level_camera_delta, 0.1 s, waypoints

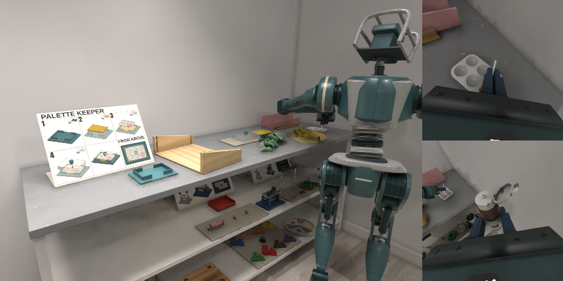R 1145 263 1523, -8 48 87, 100 -2 10, 30. L 787 392 1835, 16 60 78, 98 0 -20, 3. Base. Camera 447, 0 27 96, 100 0 0

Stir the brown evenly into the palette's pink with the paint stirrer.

R500499500500500500499 L491501495500500500497 B500500500
